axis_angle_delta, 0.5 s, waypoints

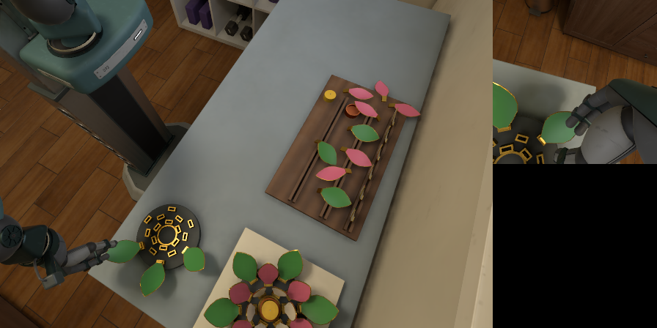R 381 -393 133, 31 51 -80, -38 -71 -59, 29, tips 15 25 124, 21 69 125, 4 69 125. Base. Camera 701 -266 710, -21 32 -92, 89 46 -4

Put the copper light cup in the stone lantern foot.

position: 9.7 12.2 1.7; rotation: -0.09 -0.05 1.00 36.4; gripper: 3.0; thumb: 0.0 0.0 0.0; index: 0.0 0.0 0.0; middle: 0.0 0.0 0.0
base: 0.0 0.0 0.0
